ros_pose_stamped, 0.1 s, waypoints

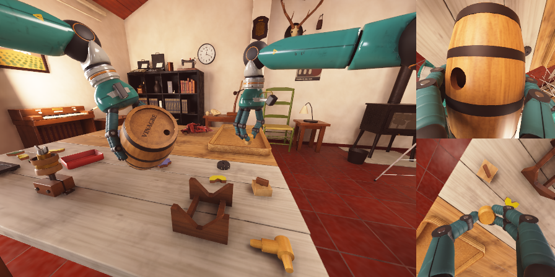R 575 -303 169, 1 -1 -100, -20 98 -1, 21, tips 0 -19 144, 12 18 146, -12 19 146. L 572 15 190, -8 -43 -90, 56 -77 32, 122, tips 0 70 147, 12 -69 147, -12 -69 147. Base. Camera 192 -29 296, 91 -30 -30, -32 -95 0
right_pose: {position: {x: 0.5746, y: -0.3028, z: 0.1686}, orientation: {x: -0.103, y: 0.995, z: -0.007, w: 0.006}}
right_gripper: {position: 0.0211}
right_thumb: {thumb_x: 0.0000, thumb_y: -0.0193, thumb_z: 0.1443}
right_index: {index_x: 0.0115, index_y: 0.0185, index_z: 0.1457}
right_middle: {middle_x: -0.0115, middle_y: 0.0194, middle_z: 0.1457}
left_pose: {position: {x: 0.5725, y: 0.0153, z: 0.1903}, orientation: {x: 0.934, y: 0.276, z: -0.103, w: 0.202}}
left_gripper: {position: 0.1224}
left_thumb: {thumb_x: 0.0000, thumb_y: 0.0703, thumb_z: 0.1471}
left_index: {index_x: 0.0115, index_y: -0.0691, index_z: 0.1473}
left_middle: {middle_x: -0.0115, middle_y: -0.0692, middle_z: 0.1471}
base: {forward: 0.0000, left: 0.0000, turn_left: 0.000}

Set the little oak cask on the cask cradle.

right_pose: {position: {x: 0.5742, y: -0.3024, z: 0.1692}, orientation: {x: -0.103, y: 0.995, z: -0.007, w: 0.006}}
right_gripper: {position: 0.0071}
right_thumb: {thumb_x: 0.0000, thumb_y: 0.0088, thumb_z: 0.1303}
right_index: {index_x: 0.0115, index_y: -0.0045, index_z: 0.1357}
right_middle: {middle_x: -0.0115, middle_y: -0.0084, middle_z: 0.1319}
left_pose: {position: {x: 0.5385, y: -0.0166, z: 0.1962}, orientation: {x: 0.976, y: 0.165, z: -0.033, w: 0.135}}
left_gripper: {position: 0.1080}
left_thumb: {thumb_x: 0.0000, thumb_y: 0.0340, thumb_z: 0.1524}
left_index: {index_x: 0.0115, index_y: -0.0372, index_z: 0.1519}
left_middle: {middle_x: -0.0115, middle_y: -0.0376, middle_z: 0.1517}
base: {forward: -0.0006, left: -0.0005, turn_left: 0.000}
